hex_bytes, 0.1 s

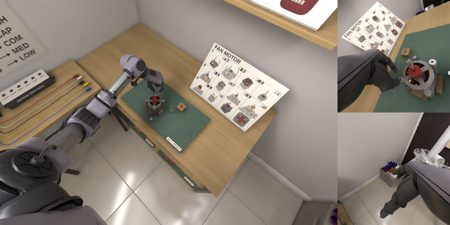R 430 587 -134, 12 94 32, 94 0 -35, 96, tips 15 -12 123, 26 105 124, 5 106 125, -16 106 122, -40 102 103. L -66 720 508, 1 100 0, -100 1 -5, 8, tips 14 -31 124, 22 -64 126, 5 -43 74, -11 -40 66, -27 -37 59. Base. Head 43 63. Camera 834, 0 89 45, 100 0 0

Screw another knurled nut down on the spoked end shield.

800800800800800800000800800800800800800800800800800800800800800800800800800800800800DD1800800800800800800800800800800800800800800800800800800800800
